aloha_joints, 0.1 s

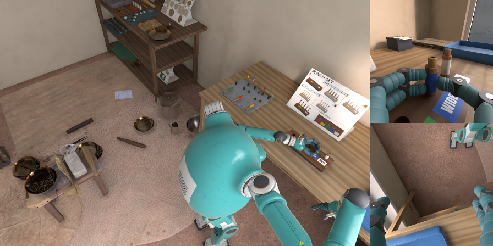R joints 121 120 -97 132 -71 93 124, 277 -403 239, 0 0 -100, 0 100 0, 126, tips 0 -75 146, 12 74 147, -12 74 147. L joints 37 20 -30 88 -145 13 -95, 616 -5 76, 77 -63 -9, -63 -77 0, 12, tips 0 15 129, 12 -14 131, -12 -14 131. Torso joints 471. Base. Camera -410 -584 1306, 21 63 -75, 95 -31 0
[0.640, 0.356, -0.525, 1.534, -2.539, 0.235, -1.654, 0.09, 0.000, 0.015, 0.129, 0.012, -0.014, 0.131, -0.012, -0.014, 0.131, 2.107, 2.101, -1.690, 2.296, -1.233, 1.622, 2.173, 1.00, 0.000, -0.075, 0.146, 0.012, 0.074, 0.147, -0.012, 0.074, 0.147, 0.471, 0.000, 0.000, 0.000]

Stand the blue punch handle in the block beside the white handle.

[0.640, 0.355, -0.521, 1.538, -2.540, 0.249, -1.651, 0.00, 0.000, 0.011, 0.127, 0.012, -0.012, 0.131, -0.012, -0.009, 0.129, 2.107, 2.101, -1.690, 2.295, -1.233, 1.622, 2.173, 1.00, 0.000, -0.075, 0.146, 0.012, 0.074, 0.147, -0.012, 0.074, 0.147, 0.471, 0.000, 0.000, 0.000]
